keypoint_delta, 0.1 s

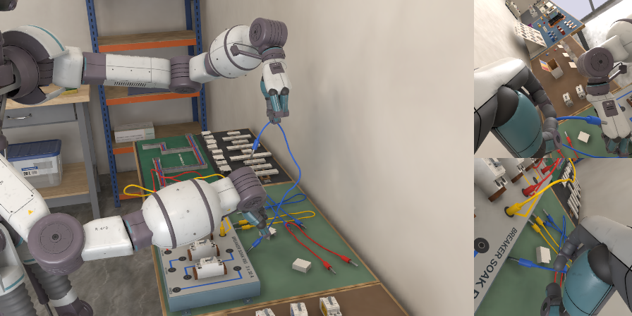R 53 744 1264, 42 89 15, -19 -7 98, 11, tips 24 36 133, 26 81 135, 8 54 93. L 87 444 1311, 1 100 -4, -24 4 97, 0, tips 25 -48 134, 28 -65 135, 9 -56 78. Base. Camera 843, -1 38 92, 100 4 0

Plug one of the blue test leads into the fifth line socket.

R500501500500499504502500496i500500500m500500500 L500500500t504478485i505521485m500500500 B500500500
